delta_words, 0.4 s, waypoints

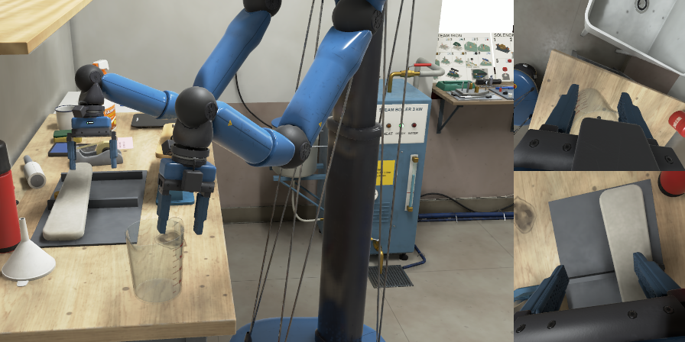R -419 582 1502, 5 93 -37, -99 1 -11, 94. L -137 521 1031, -14 97 -18, -92 -19 -33, 59. Base. Camera 726, 0 37 93, 100 -1 0

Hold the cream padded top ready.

R left 43 down 35 away 1 tipaway 0 L left 1 down 1 near 2 tipaway 5 ccw 30 tipleft 5 B500500500
